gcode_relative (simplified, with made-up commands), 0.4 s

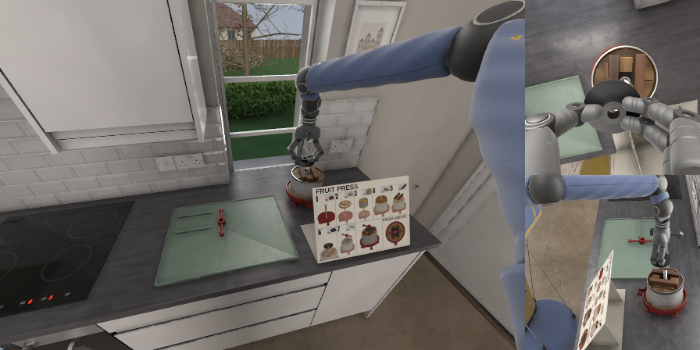R 915 -214 1162, -1 -2 -100, -10 -99 3, 25, tips 0 -25 158, 15 23 160, -15 23 161. Base. Camera 147 -7 1625, 81 -1 -58, -1 -100 0

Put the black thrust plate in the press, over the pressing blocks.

G91 G1 X19.9 Y-27.8 Z-10.3 A0.0 B0.0 C3.5 S10.5
